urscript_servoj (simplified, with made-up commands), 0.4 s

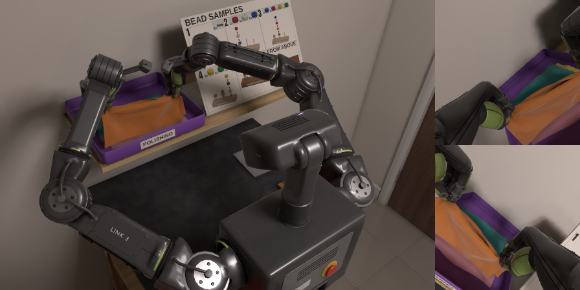R joints 120 15 -82 76 78 -86 55, 560 -11 450, 13 3 -99, 99 11 13, 0, tips 15 34 125, 23 46 124, 4 47 126, -13 47 122, -28 49 109. L joints 115 36 -74 80 -103 88 -143, 577 182 459, 14 -2 -99, -99 10 -14, 0, tips 16 -45 122, 22 -52 126, 4 -44 124, -13 -47 122, -28 -49 109. Torso joints 400. Base. Camera -353 470 1119, 62 -44 -65, -56 -82 2
right: servoj([2.0930, 0.2698, -1.4337, 1.3184, 1.3618, -1.4996, 0.9628])
right: rq_move(255)
right: set_thumb([0.015, 0.034, 0.125])
right: set_index([0.023, 0.046, 0.124])
right: set_middle([0.004, 0.047, 0.126])
right: set_ring([-0.013, 0.047, 0.122])
right: set_little([-0.028, 0.049, 0.109])
left: servoj([2.0062, 0.6269, -1.2923, 1.3912, -1.7994, 1.5366, -2.4930])
left: rq_move(255)
left: set_thumb([0.016, -0.045, 0.122])
left: set_index([0.022, -0.052, 0.126])
left: set_middle([0.004, -0.044, 0.124])
left: set_ring([-0.013, -0.047, 0.122])
left: set_little([-0.028, -0.049, 0.109])
set_torso([0.400])
set_base([0.000, 0.000, 0.0000])

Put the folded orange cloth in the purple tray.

right: servoj([2.0629, 0.2547, -1.4428, 1.2675, 1.3389, -1.4664, 0.9297])
right: set_thumb([0.017, 0.055, 0.118])
right: set_index([0.020, 0.038, 0.121])
right: set_middle([0.005, 0.042, 0.123])
right: set_ring([-0.013, 0.048, 0.122])
left: servoj([1.9839, 0.6111, -1.3026, 1.3587, -1.8169, 1.5047, -2.5090])
left: set_thumb([0.017, -0.057, 0.117])
left: set_index([0.020, -0.041, 0.121])
left: set_middle([0.005, -0.041, 0.122])
set_base([0.000, 0.000, 0.0003])
